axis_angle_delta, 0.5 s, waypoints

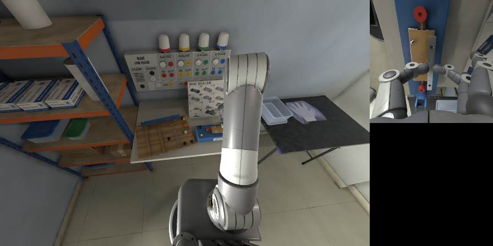R 589 -101 955, 0 -1 -100, 99 14 0, 7, tips 0 -17 158, 30 100 175, 0 13 160, -30 95 176. Base. Camera 15 158 1682, 61 1 -79, 2 -100 0

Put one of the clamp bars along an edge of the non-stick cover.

position: -0.4 0.0 -1.8; rotation: 0.08 -0.12 0.99 0.1; gripper: 0.0; thumb: 0.0 1.1 -0.7; index: 0.0 0.1 0.0; middle: 0.0 -1.8 -1.1; ring: 0.0 0.1 0.0
base: 0.0 0.0 0.0
